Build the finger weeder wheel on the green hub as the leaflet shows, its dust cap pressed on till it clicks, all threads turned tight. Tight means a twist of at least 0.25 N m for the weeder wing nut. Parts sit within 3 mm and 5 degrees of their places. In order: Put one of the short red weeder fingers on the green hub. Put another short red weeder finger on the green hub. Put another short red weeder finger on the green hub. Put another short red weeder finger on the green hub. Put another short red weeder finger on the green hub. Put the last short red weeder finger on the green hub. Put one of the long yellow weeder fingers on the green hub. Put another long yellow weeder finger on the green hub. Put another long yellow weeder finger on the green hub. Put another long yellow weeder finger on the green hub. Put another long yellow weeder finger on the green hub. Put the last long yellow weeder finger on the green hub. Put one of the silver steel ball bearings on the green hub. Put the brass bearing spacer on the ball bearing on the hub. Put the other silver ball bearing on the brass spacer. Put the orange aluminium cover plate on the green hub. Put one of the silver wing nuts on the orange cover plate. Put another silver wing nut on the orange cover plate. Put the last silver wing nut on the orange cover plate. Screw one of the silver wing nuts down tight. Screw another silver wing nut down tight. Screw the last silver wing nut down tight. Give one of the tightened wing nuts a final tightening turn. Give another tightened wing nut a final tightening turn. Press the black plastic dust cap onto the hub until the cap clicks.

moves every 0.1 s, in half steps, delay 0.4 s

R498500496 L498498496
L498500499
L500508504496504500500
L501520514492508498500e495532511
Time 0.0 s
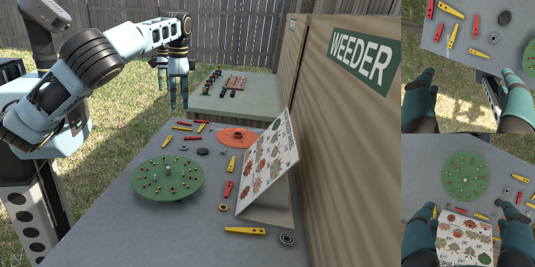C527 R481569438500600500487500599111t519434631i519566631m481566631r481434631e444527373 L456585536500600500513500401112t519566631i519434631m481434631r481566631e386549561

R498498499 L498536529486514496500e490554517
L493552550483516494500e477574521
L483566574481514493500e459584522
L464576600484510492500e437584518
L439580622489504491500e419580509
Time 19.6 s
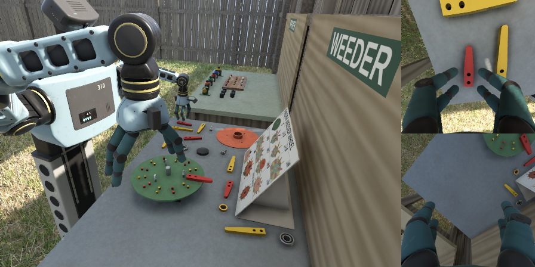C527 R474569344500600500581500559111t519434631i519566631m481566631r481434631e401534351 L475646578500600500460500408034t518525631i519475631m481475631r481525631e402570575

L498512499t500495500i500506500m500505500r500495500
Lt500495500i500506500m500505500r500495500
Li500503500m500506500r500494500
Lt500496499i500507498m500506498r500494498
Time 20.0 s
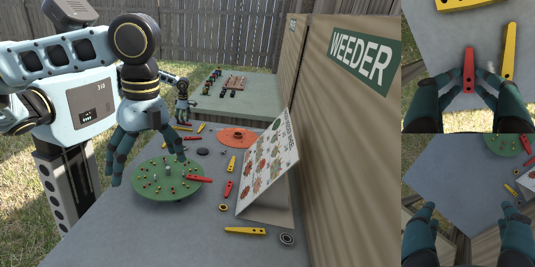C527 R474569344500600500581500559111t519434631i519566631m481566631r481434631e401534351 L475653578500600500460500408023t518520631i519480631m481479631r481520631e404572576

L498496499t500492496i500513494m500512495r500488495
L497474498t500489495i500518491m500517492r500483492
L496450491500494500500i500518492
L492438455500476500500i500517493
L489440418500456500500e482492496
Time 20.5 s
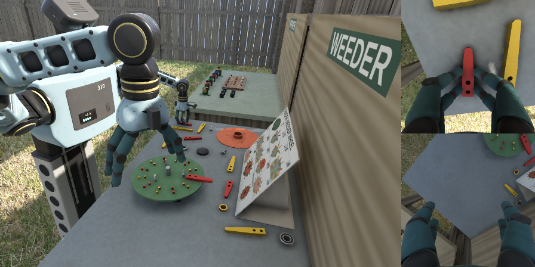C527 R474569344500600500581500559111t519434631i519566631m481566631r481434631e401534351 L475654578500600500460500408016t518516632i519484632m481483632r481517632e404572576

L486448388500440500500e486500496
L486458377500432500500e500502500
L488468371500428500500e516506505
L493472369500426500500
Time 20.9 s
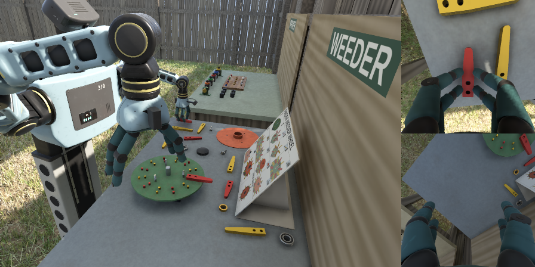C527 R474569345500600500581500559111t519434631i519566631m481566631r481434631e401534351 L475646574500600500468500405015t518515631i519485631m481483631r481516631e401570575

L507478370497424501500
L523480371497422501500
L536486372497424501500e623514510
L538488373498428499500e634514500
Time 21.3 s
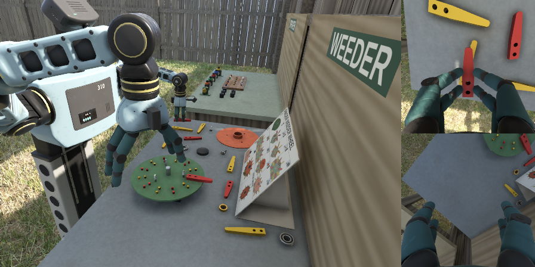C527 R474569344500600500581500559111t519434631i519566631m481566631r481434631e401534351 L473639552500600501509501400015t518515631i519485631m481483631r481516631e402571575

L530492371498432499500
L518494368498436499500
L504496367498440499500
L493496366498440499500
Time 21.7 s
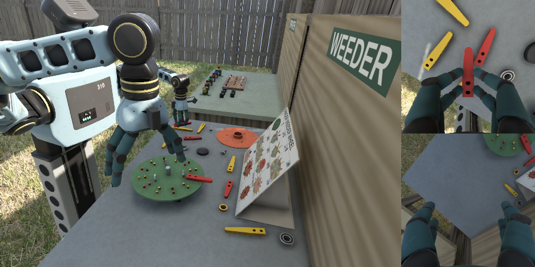C527 R474569344500600500581500559111t519434631i519566631m481566631r481434631e401534351 L477636532500600501548501413015t518515631i519485631m481483631r481516631e416571577

L480498368498440499500
L469498371498440499500
L457500375498438499500e614498413
L446500378497436501500e604498399
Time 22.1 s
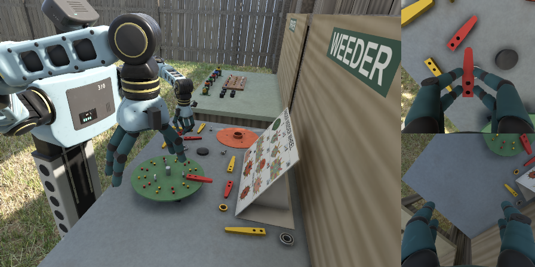C527 R474569344500600500581500559111t519434631i519566631m481566631r481434631e401534351 L481635509500600501579501439015t518515631i519485631m481483631r481516631e441572573

L437500381497430501500e596496390
L434498386497428501500
L445498403497434501500
L463498423497448501500
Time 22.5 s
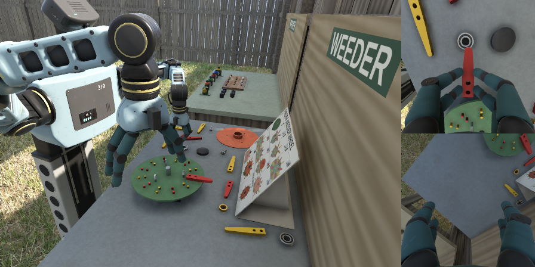C527 R474569344500600500581500559111t519434631i519566631m481566631r481434631e400534351 L476635483500600501597500477015t518515631i519485631m481483631r481516631e469572555

L479500454497468501500
L491500480
hold
hold
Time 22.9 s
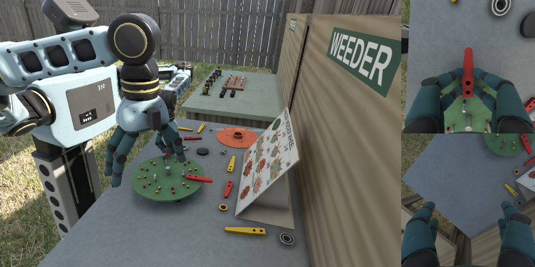C527 R474569344500600500581500559111t519434631i519566631m481566631r481434631e400534351 L466634465500600501599500514015t518515631i519485631m481483631r481516631e479572540

hold
hold
L498500499
L497504501
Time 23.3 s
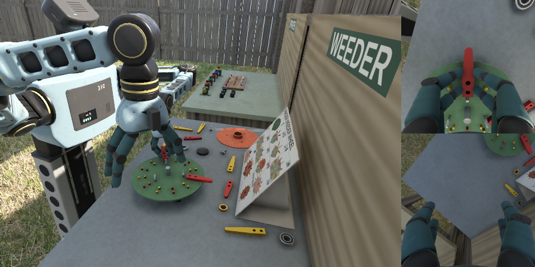C527 R474569344500600500581500559111t519434631i519566631m481566631r481434631e400534351 L464635459500600500596500528015t518515631i519485631m481483631r481516631e482573533

L498512503500498500500
L498520503
L499526502
L499522502
L499516502
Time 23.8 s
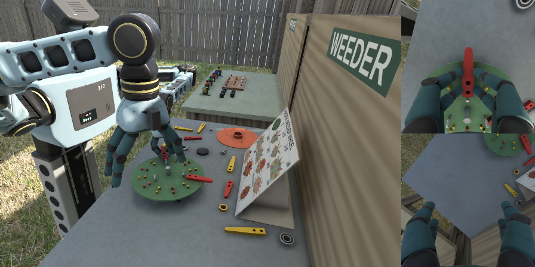C527 R474569344500600500581500559111t519434631i519566631m481566631r481434631e400534351 L464635459500600500596500528015t518515631i519485631m481483631r481516631e482573533

hold
hold
hold
Lt500495498i500509497m500508497r500492497
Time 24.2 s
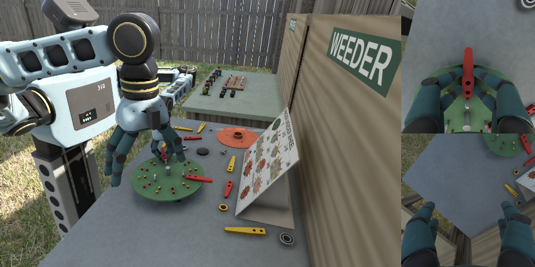C527 R474569344500600500581500559111t519434631i519566631m481566631r481434631e400534351 L464639460500600500596500529015t519515630i519485631m481483631r481516631e482575533

Lt501500500i500501500m500501500r500501500
Lt500502500i500498500m500498500r500502500
Lt500504500i500496500m500496500r500504500
Lt500506500i500493500m500494500r500506500
Lt500506500i500493499m500494500
L497500501i500495499m500497500
Li500498500
L497488501
